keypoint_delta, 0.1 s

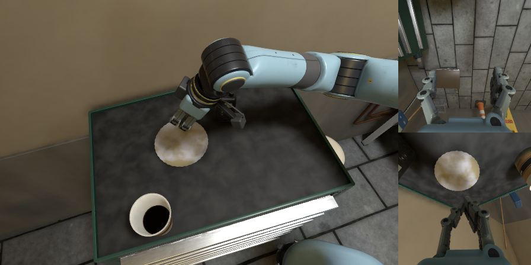R -79 485 314, -45 88 12, -37 -7 -93, 0. L 22 636 -485, 0 100 0, 26 0 -97, 104. Camera 639, -6 86 50, 100 7 0

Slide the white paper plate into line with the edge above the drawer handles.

R481545510506497522498498516 L500500500
